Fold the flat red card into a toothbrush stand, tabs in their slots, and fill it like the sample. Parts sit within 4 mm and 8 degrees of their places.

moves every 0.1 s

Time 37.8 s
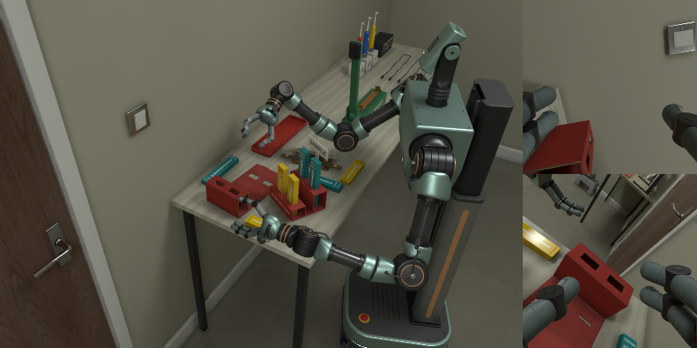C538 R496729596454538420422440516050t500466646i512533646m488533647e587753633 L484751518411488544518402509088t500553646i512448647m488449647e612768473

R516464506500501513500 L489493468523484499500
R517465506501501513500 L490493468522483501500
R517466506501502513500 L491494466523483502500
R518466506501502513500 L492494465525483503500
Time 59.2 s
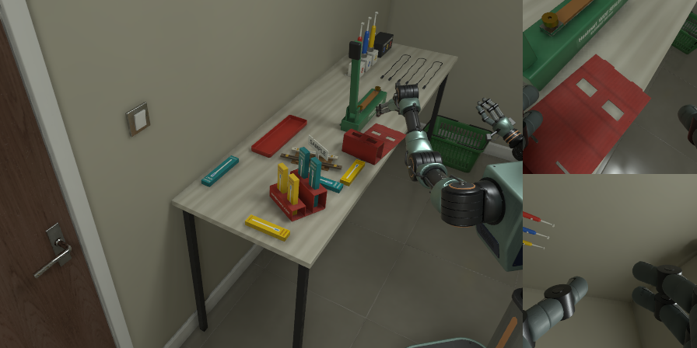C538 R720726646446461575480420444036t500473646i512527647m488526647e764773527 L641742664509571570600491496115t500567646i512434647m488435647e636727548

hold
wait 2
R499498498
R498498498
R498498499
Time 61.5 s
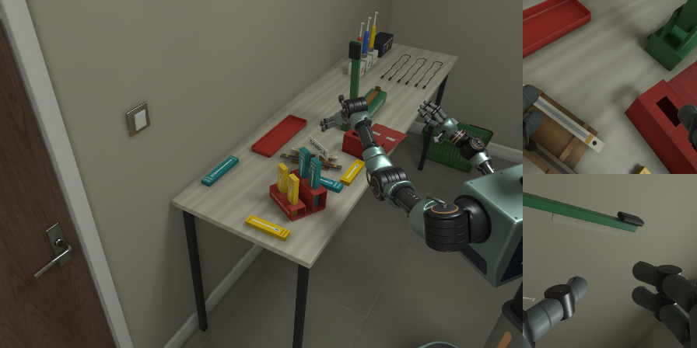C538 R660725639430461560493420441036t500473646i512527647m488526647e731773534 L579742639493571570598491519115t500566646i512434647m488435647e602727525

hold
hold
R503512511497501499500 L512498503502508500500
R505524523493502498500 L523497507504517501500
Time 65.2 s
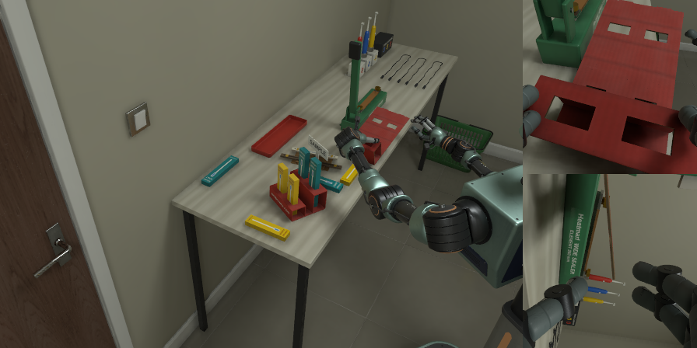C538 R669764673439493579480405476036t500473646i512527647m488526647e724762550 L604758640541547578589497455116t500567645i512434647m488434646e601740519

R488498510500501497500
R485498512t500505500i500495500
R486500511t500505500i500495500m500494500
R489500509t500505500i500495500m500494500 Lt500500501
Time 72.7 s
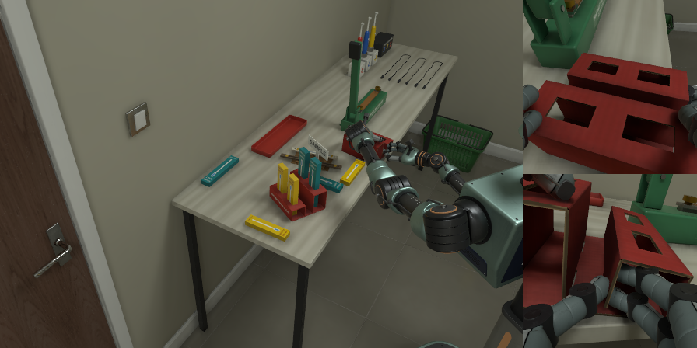C538 R634779646429521568564479574000t500492645i512510646m488504647e707771534 L609760646533554577590507457115t500567646i512434647m488435647e605733523

hold
R499501499502500498500
R498502499504500496500
R498502499504500496500 Lt500499500m500501500
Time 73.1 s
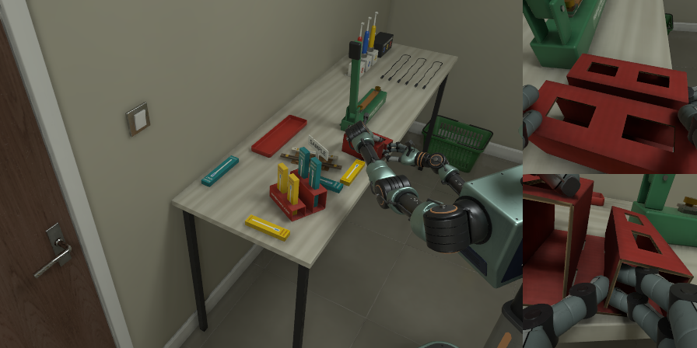C538 R634779646430520568564475573000t500492645i512510646m488504647e706771533 L609760646533554577590507457115t500567646i512434647m488435647e605733523

R499502500
R500501501
R501501501501500499500
R501500502
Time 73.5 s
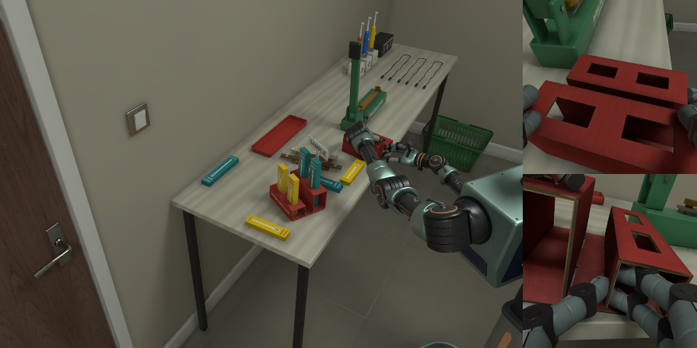C538 R634780646430520569563473572000t500492645i512510646m488504647e706771533 L609760646533554577590507457115t500567646i512434647m488434646e605733523

R501501502
R501500502
R501501501
R500502500
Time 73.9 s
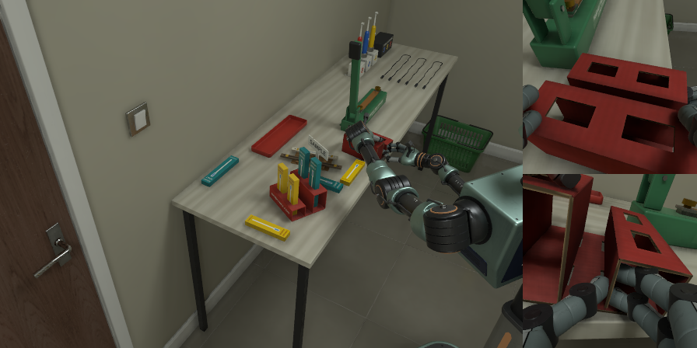C538 R634780647430520569563472572000t500492645i512509646m488504647e707771533 L609760646533554577590507457115t500567646i512434647m488434646e605733523

R499503499
R498504498 Lt500499500
Lt500499500
R499503499 Lt500501500m500502501
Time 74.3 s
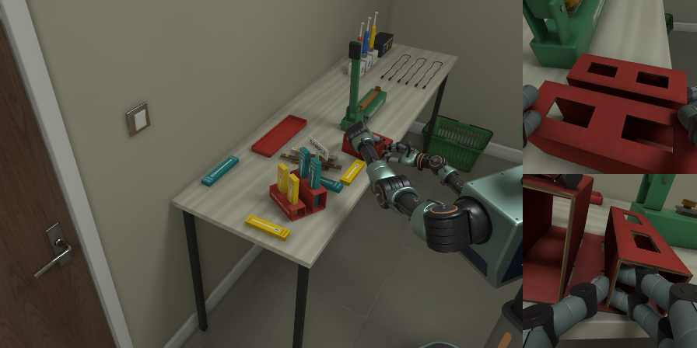C538 R634780646430520569564472572000t500493645i512510646m488504647e706771533 L609760646533554577590507457115t500566645i512434647m488434646e605733523

hold
hold
R499501499
R499499499
R499497499
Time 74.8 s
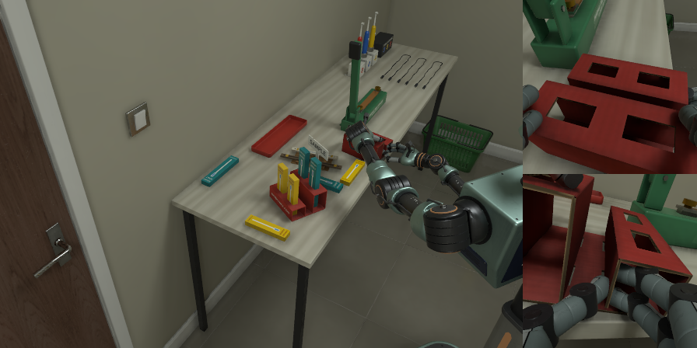C538 R634780646430520569563472572000t500493645i512510646m488504647e706771533 L609760646533554577590507457116t500567645i512434647m488435647e605733523

R499496500
R500496500
Lt500499500
hold
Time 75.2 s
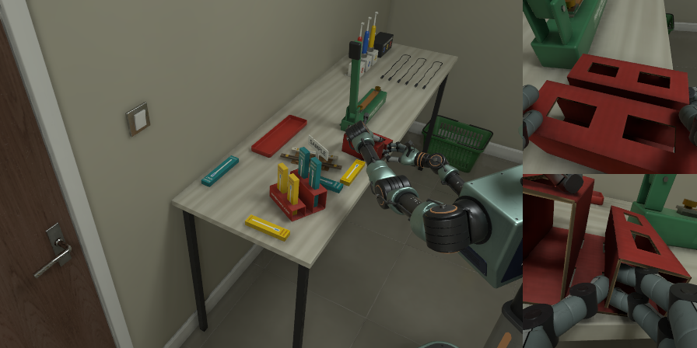C538 R634779646430520569563473572000t500493645i512510646m488504647e706771533 L609760646533554577590507457116t500567645i512434647m488435647e605734523

hold
Lm500501500
Lt500499501m500501500
R499497500499499500500 Lm500501500
R499497500498499501500 Lm500501500
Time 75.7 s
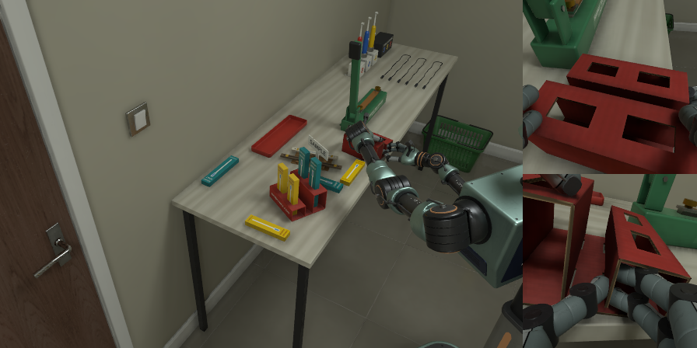C538 R634779646430521568563475573000t500493645i512509646m488504647e707771533 L609760646533554577590507457116t500567646i512434647m488435647e605734523

R499497500498500502500 Lm500500501
Lm500500501
hold
R499499500500499499500 Lm500501500
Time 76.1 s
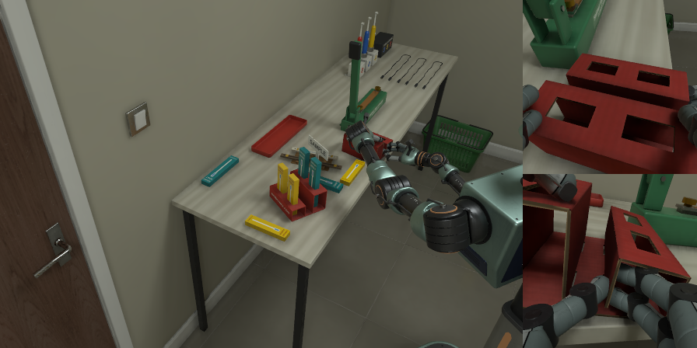C538 R634779646430520568564477573000t500493645i512510646m488504647e707771533 L609760646533554577590507457115t500567646i512434647m488434647e605734523

hold
Lm500500499
hold
R499500499501500498500
R498502498502500497500
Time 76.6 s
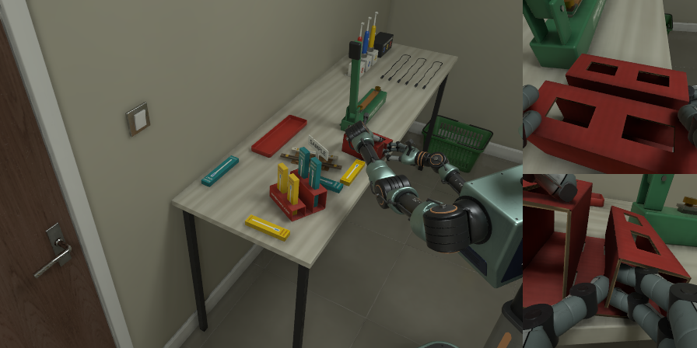C538 R634779646430521568564477573000t500493645i512510646m488504647e707771533 L609760646533554577590507457115t500567646i512434647m488434646e605733523

R498503498503500497500
R499503499 Lm500501501
R500503500502499498500t500522488i500475486
R501502501
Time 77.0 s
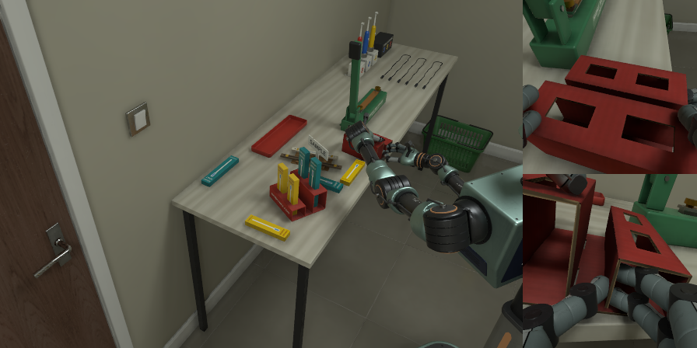C538 R633780646430520568563474573000t500493645i512509646m488504647e706771533 L609760646533554577590507457115t500566646i512434647m488434646e605733523

R501501502
R501500502
R501500502
R501501502
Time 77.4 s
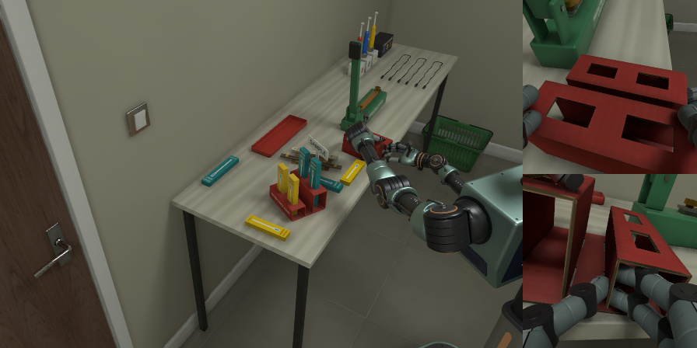C538 R634780646430520568563473573000t500493645i512509646m488504647e707771533 L609760646533554577590507457115t500566646i512434647m488434647e605733523

R500502501 Lt500500499
R499503499
R498503498
hold
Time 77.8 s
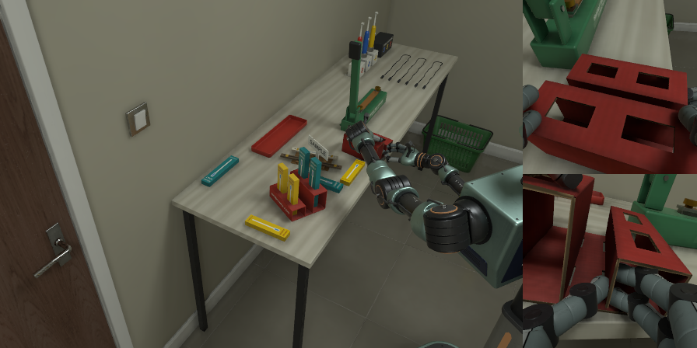C538 R634780646430520569563473573000t500493645i512509646m488504647e707771533 L609760646533554577590507457116t500567645i512434647m488434647e605733523

hold
R499503499 Lt500500501
R499502499
R499500499
R499498499 Lt500501501
R499496499
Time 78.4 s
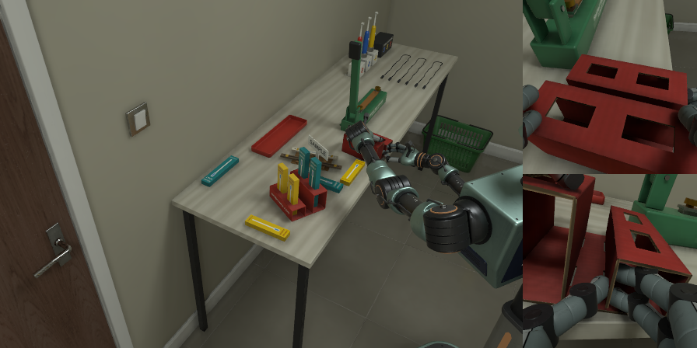C538 R634780646430521568563473573000t500493645i512509646m488504647e707771533 L609760646533554577590507457116t500567646i512434647m488434647e605733523

R499495500
hold
R500497500i500477487m500486493
hold
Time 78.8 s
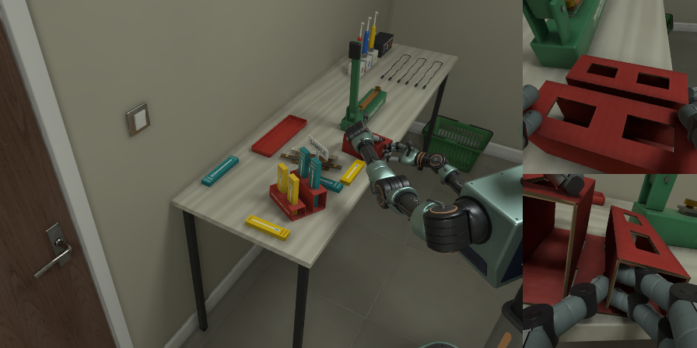C538 R634779646430521568563474573000t500493645i512509646m488504647e707771533 L609760646533554577590507457116t500567646i512434647m488435647e605733523

Lt500500499
R500498500500500500500
R500498500499500501500
R500498500498500501500
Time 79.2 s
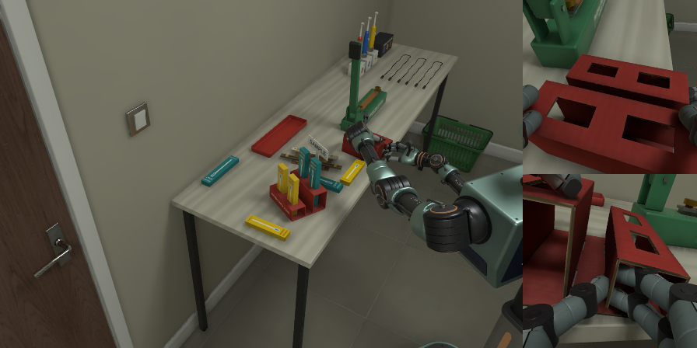C538 R634779646430520568564476573000t500493645i512509646m488504647e707771533 L609760646533554577590507457116t500567645i512434647m488435647e606734523

R500498500498500501500
R500498500498500501500
hold
hold
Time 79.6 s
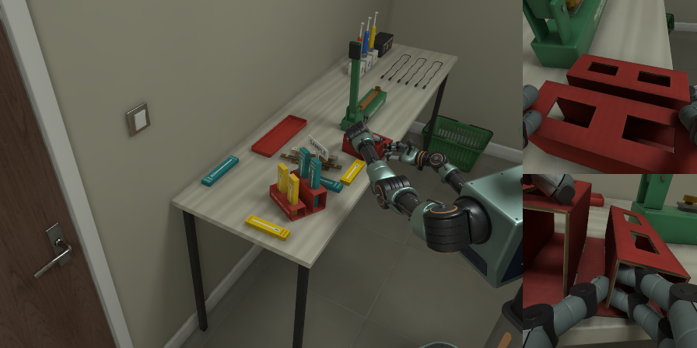C538 R634779646429521568564480574000t500493645i512509646m488504647e707771534 L609760646533554577590507457116t500567645i512434647m488435647e606734523

Lt500500501
Lm500499500
R499501499 Lm500499500
R499503499502500498500
R499504498i500475486
R499504499502499498500
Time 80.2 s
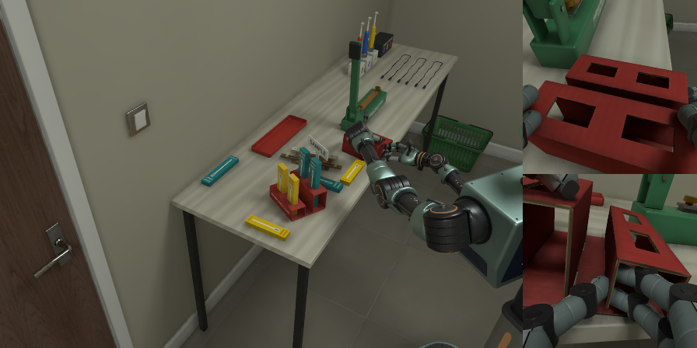C538 R634779646430521568564478573000t500493645i512509646m488504647e706771533 L609760646533554577590507457115t500566646i512434647m488434647e605733523

R499503500502499498500
R501502501
R501501501
R501501502 Lm500500499
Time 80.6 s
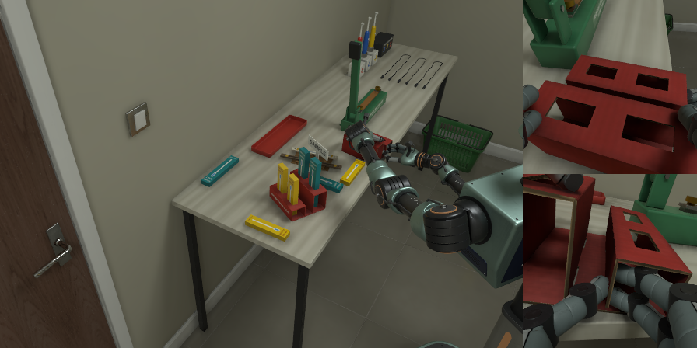C538 R634780646429521568563476573000t500493645i512509646m488505647e707771533 L609760646533554577590507457115t500566646i512434647m488434647e605733523

R502500502
R502500502 Lt500501499
R501501501
R499502500 Lm500500501
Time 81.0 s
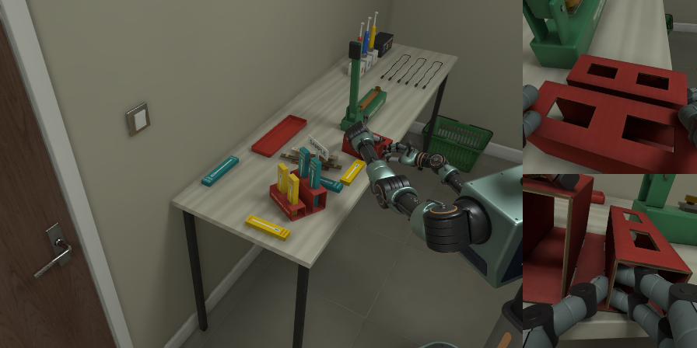C538 R634780646429521568563476573000t500492645i512509646m488504647e707771534 L609760646533554577590507457116t500567645i512434647m488434646e605733523

R499503499
hold
hold
R500500500
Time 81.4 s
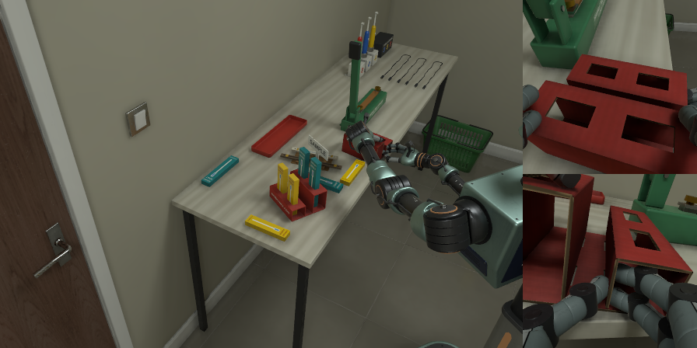C538 R634780646430520568564475573000t500493645i512509646m488505647e707771534 L609760646533554577590507457116t500567645i512434647m488434647e606733523

hold
hold
Lt500500501
Rt500519490i500479489m500488495 Lt500503501i500498500m500498501
R500501500500500500500t500508496i500491496m500495498 Lt500504501i500497500m500497501
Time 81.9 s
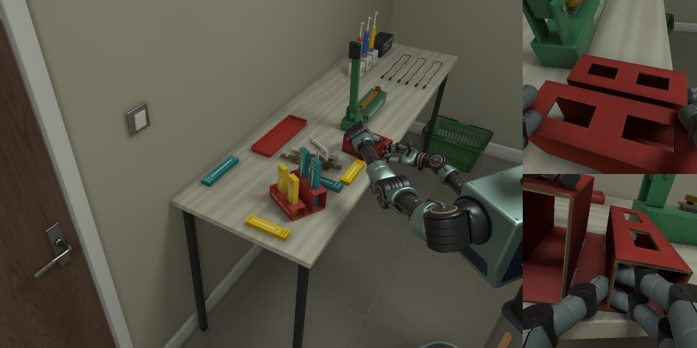C538 R634780646430521568563476573000t500492645i512509646m488505647e707771534 L609760646533554577590507457116t500567646i512433647m488434647e605733523

R500502499t500499500i500501500m500501500 L501511498m500496500
Rt500498500i500502500m500502500 L501510498t500505499
R500502498t500497500i500503500m500503500
R505500494t500496500i500503500m500503500 L501509498m500498499
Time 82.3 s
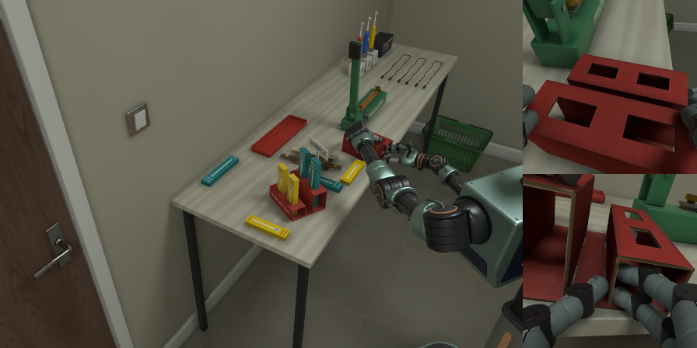C538 R634781646430521568563476573004t500490645i512513647m488508648e707771533 L609760646533554577590506457122t500570646i512431647m488431647e605733523

R511496489t500490500i500510500m500513499 L501507498
R516494486t500483500i500519500m500523498 L502499497499500502500t500503499
R518493486500500501500t500476500i500524500m500522499 L501487497500500501500
R520494489496503509500t500473500i500527500m500528500 L500475495502500499500t500502499
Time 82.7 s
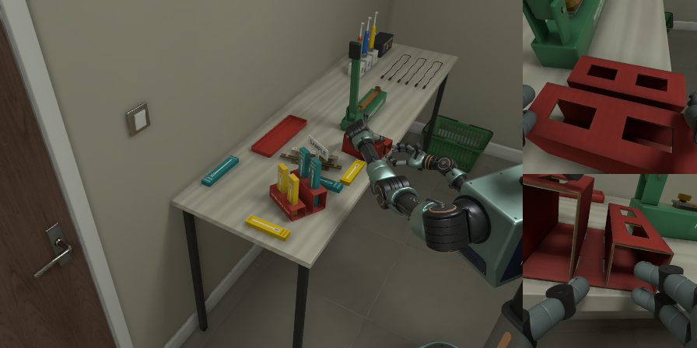C538 R641779640430520568564477573043t500470646i512532647m488528646e712775528 L609757646533555577590506457125t500572645i512431647m488430646e606734523

R522495494492505519500t500473500i500527500m500527500 L497468491502500498500t500499500m500501500
R524497498489508527500i500517500 L495472482501501497500t500498500
R527499500487510530500 L492475476501502497500t500498500
R529502501488514529500m500504500 L491482470
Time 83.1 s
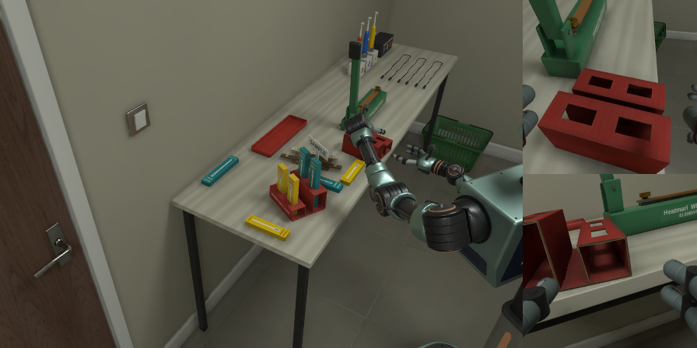C538 R650778640432508573573511567086t500449646i512552647m488551647e720777523 L607747640536552577590504456122t500570645i512431647m488431647e605739520

R531503503491518527500 L490486466500501500500
R530503503494521522500 L490491464
R529504503497523517500 L490494464499501501500
R528502503499524514500 L490497463499500502500
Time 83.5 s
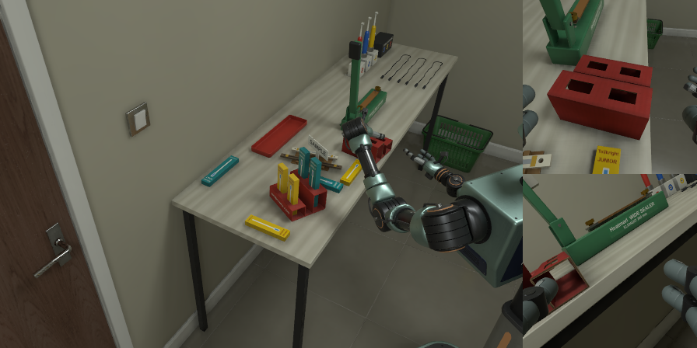C538 R665780642459495591581545538088t500447646i512552647m488552647e720780516 L602742624536553577589504455122t500570645i512431647m488431647e605749514

R529503502499525513500 L490498463500499502500
R531504501497525516500 L491500463500499502500
R533505500495525521500 L491501464500499502500
R534505501494523527500 L490503464500499502500
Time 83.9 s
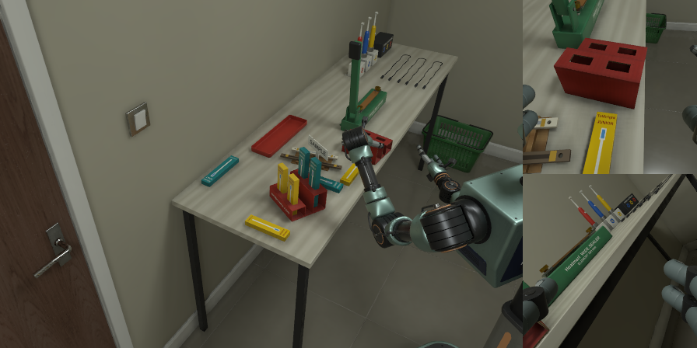C538 R680783643496495600573568507088t500447646i512552647m488552647e715780512 L598743608532554578590507457122t500570645i512431647m488431647e604758506

R533505501493520530500 L489505465
R531505502492517532500 L489507470
R530506503491516534500 L490508474500501499500
R528507503491513533500 L494505484
